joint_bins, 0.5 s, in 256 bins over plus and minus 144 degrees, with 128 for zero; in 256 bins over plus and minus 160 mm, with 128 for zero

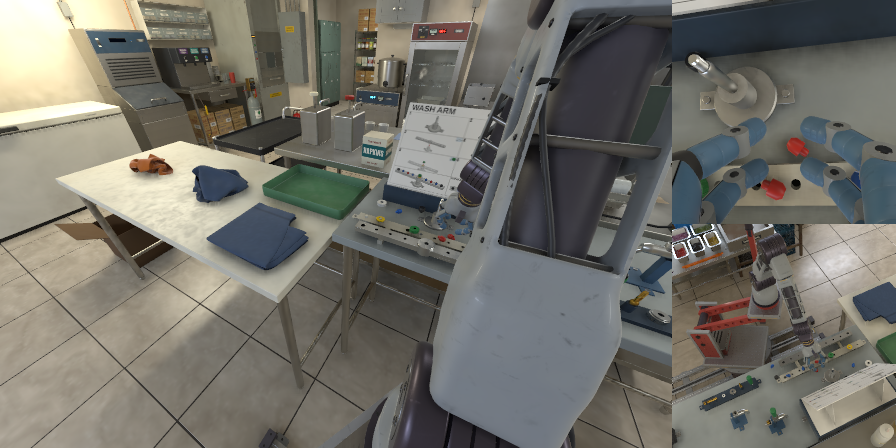R joints 57 25 121 31 7 67, 615 -474 942, 31 -36 -88, -88 -47 -12, 25, tips 18 -21 147, 18 21 146, -18 21 147, -18 -21 146. Torso joints 403. Base. Head -31 37. Camera 289 145 1388, 69 -41 -60, -52 -86 0

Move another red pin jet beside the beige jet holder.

128 132 116 109 147 131 52 128 128 128 128 128 128 128 128 128 128 128 128 128 128 128 128 128 128
